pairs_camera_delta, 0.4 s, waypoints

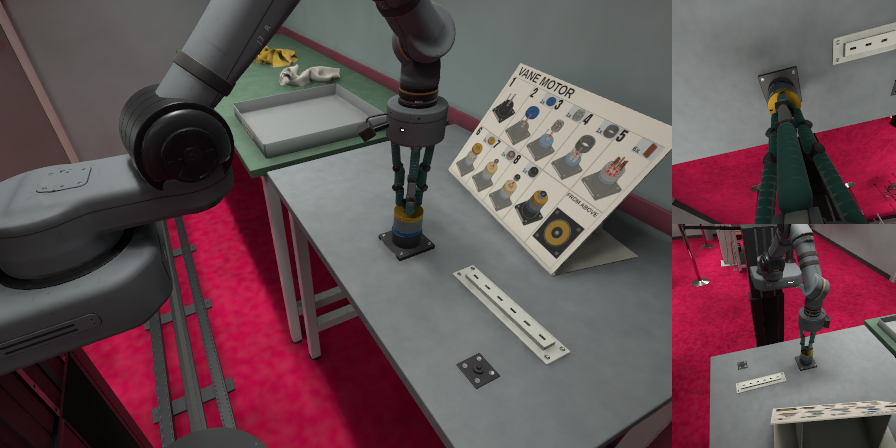R 143 -44 762, 4 80 60, 81 32 -48, 26. Base. Camera 535, -5 -80 -60

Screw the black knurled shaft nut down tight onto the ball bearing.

position x=+0 y=+0 z=+0 rotation rx=+2.4 ry=+40.6 rz=+30.5 grip=-9 | base forward=+0 left=+0 turn_left=+0.0
